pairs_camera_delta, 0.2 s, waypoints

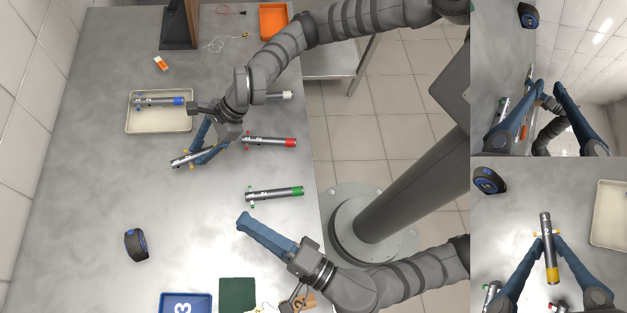R -95 -7 846, -50 57 65, -39 -82 42, 24. L 21 140 681, -82 -50 27, -2 -45 -89, 22. Camera 801, -2 -45 -89

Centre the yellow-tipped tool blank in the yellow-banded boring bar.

R: position x=+7 y=-3 z=-54 rotation rx=-0.1 ry=-0.1 rz=+0.0 grip=-24 | L: position x=-46 y=-29 z=+16 rotation rx=+0.0 ry=+0.1 rz=-0.1
